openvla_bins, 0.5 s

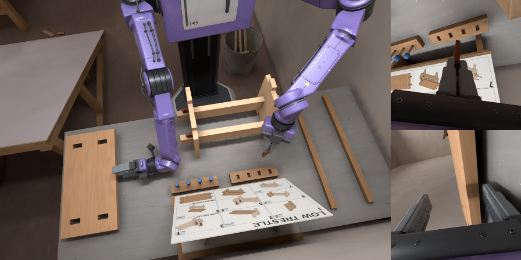R -305 173 987, -97 21 9, 16 36 92, 88. L 255 64 841, -9 67 74, 94 30 -16, 8. Base. Camera 1031, -4 -39 -92

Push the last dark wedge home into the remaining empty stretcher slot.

128 128 128 128 128 128 238 180 86 107 126 154 197 0 128 128 128
